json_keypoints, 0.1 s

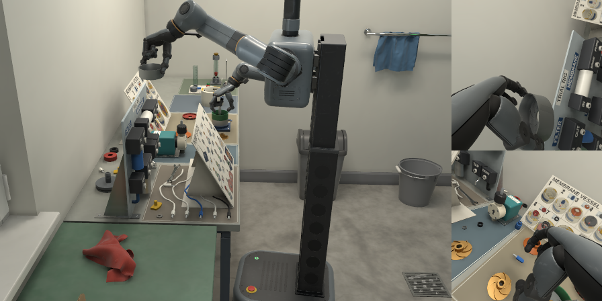R 366 -334 132, -2 18 -98, 95 32 4, 35, tips 17 12 113, 27 82 117, 6 44 75, -13 40 66. L 492 338 515, 22 37 -90, -92 37 -7, 51, tips 17 -2 124, 28 -95 125, 6 -45 63, -14 -43 56. Base. Camera -4 1917 949, 14 -90 -41, -99 -16 1
{"right": {"points": [368.1, -355.7, 250.3, 340.3, -342.9, 131.1, 391.9, -325.5, 133.4], "thumb": [17.1, 12.0, 112.9], "index": [27.0, 81.9, 116.7], "middle": [5.6, 44.2, 74.6], "ring": [-13.1, 40.2, 66.4]}, "left": {"points": [465.3, 293.8, 623.8, 458.7, 351.0, 512.7, 524.6, 324.2, 517.8], "thumb": [16.6, -1.9, 123.8], "index": [27.9, -94.6, 125.1], "middle": [5.6, -44.8, 63.1], "ring": [-13.5, -42.7, 56.5]}, "base": [0.0, 0.0, 0.000]}

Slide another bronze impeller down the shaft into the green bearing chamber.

{"right": {"points": [367.7, -335.5, 196.3, 340.8, -323.0, 78.2, 380.3, -308.9, 78.1], "thumb": [17.1, 22.0, 106.9], "index": [26.0, 71.9, 108.7], "middle": [5.6, 44.0, 74.0], "ring": [-13.2, 40.2, 66.5]}, "left": {"points": [465.5, 292.3, 624.8, 466.0, 346.7, 514.2, 517.8, 325.7, 518.3], "thumb": [19.2, -25.4, 123.4], "index": [26.1, -72.6, 125.3], "ring": [-13.4, -42.8, 56.4]}}
